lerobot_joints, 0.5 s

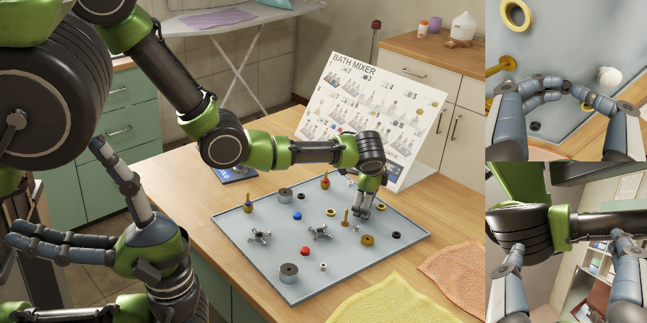R joints 2 -44 135 0 95 0, 77 -220 1363, -72 3 69, -69 2 -72, 126, tips 0 -75 146, 12 74 147, -12 74 147. L joints 5 25 59 -33 -59 -122, 654 326 867, 0 0 -100, 61 79 0, 11, tips 0 15 128, 12 -13 131, -12 -13 130. Torso joints 742. Base. Camera 220 -660 1666, 10 84 -53, 99 -11 0
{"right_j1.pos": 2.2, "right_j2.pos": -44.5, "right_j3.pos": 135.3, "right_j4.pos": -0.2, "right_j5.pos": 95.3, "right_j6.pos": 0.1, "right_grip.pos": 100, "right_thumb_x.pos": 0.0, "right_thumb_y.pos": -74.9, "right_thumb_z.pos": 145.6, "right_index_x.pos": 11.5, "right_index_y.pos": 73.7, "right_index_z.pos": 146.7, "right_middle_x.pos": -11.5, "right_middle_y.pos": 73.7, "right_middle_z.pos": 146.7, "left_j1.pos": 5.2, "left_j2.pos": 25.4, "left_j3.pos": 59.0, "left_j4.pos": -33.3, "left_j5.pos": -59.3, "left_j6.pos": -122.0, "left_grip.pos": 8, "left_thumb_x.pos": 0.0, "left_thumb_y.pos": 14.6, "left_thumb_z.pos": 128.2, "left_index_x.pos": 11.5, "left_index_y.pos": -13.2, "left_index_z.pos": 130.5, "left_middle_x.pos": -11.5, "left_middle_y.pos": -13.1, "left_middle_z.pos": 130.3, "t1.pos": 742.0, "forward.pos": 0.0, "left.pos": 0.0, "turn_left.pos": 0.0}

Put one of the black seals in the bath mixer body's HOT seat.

{"right_j1.pos": 2.1, "right_j2.pos": -44.5, "right_j3.pos": 135.3, "right_j4.pos": -0.2, "right_j5.pos": 95.4, "right_j6.pos": 0.0, "right_grip.pos": 100, "right_thumb_x.pos": 0.0, "right_thumb_y.pos": -74.8, "right_thumb_z.pos": 145.6, "right_index_x.pos": 11.5, "right_index_y.pos": 73.6, "right_index_z.pos": 146.8, "right_middle_x.pos": -11.5, "right_middle_y.pos": 73.6, "right_middle_z.pos": 146.8, "left_j1.pos": 9.0, "left_j2.pos": 20.2, "left_j3.pos": 76.8, "left_j4.pos": -29.2, "left_j5.pos": -69.2, "left_j6.pos": -130.8, "left_grip.pos": 0, "left_thumb_x.pos": 0.0, "left_thumb_y.pos": 11.6, "left_thumb_z.pos": 126.9, "left_index_x.pos": 11.5, "left_index_y.pos": -10.8, "left_index_z.pos": 129.1, "left_middle_x.pos": -11.5, "left_middle_y.pos": -11.1, "left_middle_z.pos": 129.1, "t1.pos": 742.1, "forward.pos": -0.2, "left.pos": 0.1, "turn_left.pos": 0.0}
